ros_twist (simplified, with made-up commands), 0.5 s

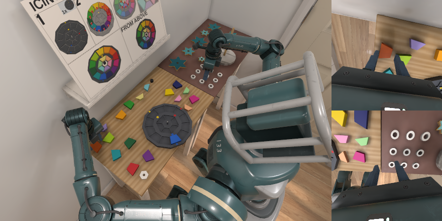R 354 -321 97, 1 1 -100, 28 -96 -1, 43. L 551 258 42, 0 0 -100, -4 -100 0, 43. Base. Camera 123 359 819, 31 -45 -84, -80 -59 2

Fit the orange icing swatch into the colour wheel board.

right_twist: {linear: {x: 0.000, y: 0.000, z: 0.000}, angular: {x: 0.00, y: 0.00, z: 0.00}}
right_gripper: {position: 0.043}
left_twist: {linear: {x: 0.001, y: 0.005, z: -0.037}, angular: {x: -0.02, y: 0.00, z: -0.04}}
left_gripper: {position: 0.043}
cmd_vel: {linear: {x: 0.000, y: 0.000}, angular: {z: 0.000}}
